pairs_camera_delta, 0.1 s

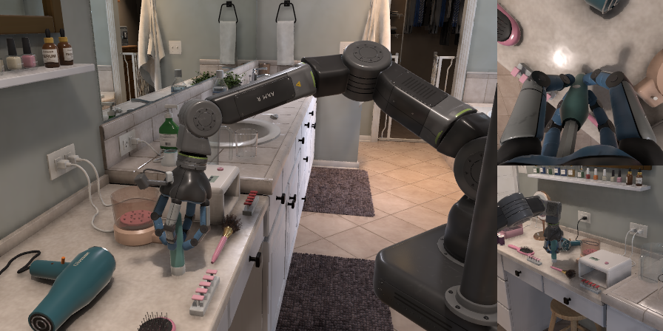R -144 152 856, -20 97 11, 22 -7 97, 25, tips 0 -22 145, 20 -3 144, 1 18 144, -21 -1 145. Camera 440, 0 -95 -32

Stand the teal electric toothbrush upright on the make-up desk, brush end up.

position x=+0 y=+1 z=+0 grip=+4 thumb thumb_x=+0 thumb_y=-3 thumb_z=+0 index index_x=+3 index_y=+0 index_z=+0 middle middle_x=+0 middle_y=+2 middle_z=+0 ring ring_x=-3 ring_y=+0 ring_z=+0
